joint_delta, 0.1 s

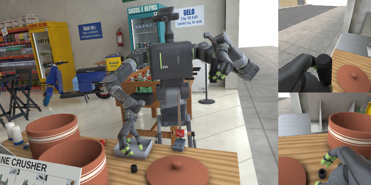R joints 64 30 -79 66 27 -46 111, 692 -190 87, 39 42 -82, 74 -67 1, 43, tips 15 17 125, 23 75 126, 6 76 126, -10 41 64, -21 39 58. L joints 60 41 -34 113 46 -89 83, 540 177 355, 26 -52 -81, -90 -44 0, 23, tips 15 -26 124, 25 -62 126, 6 -66 125, -10 -43 56, -22 -42 51. Torso joints 351. Base. Camera 1494 -30 556, -96 -14 -25, -12 99 -10

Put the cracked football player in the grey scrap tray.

R484541503629489461504506t500495500i500505500m500505500r500500501l500500500 L500500500499500500500485t503483496i497512496m500507498r500500500l501501501
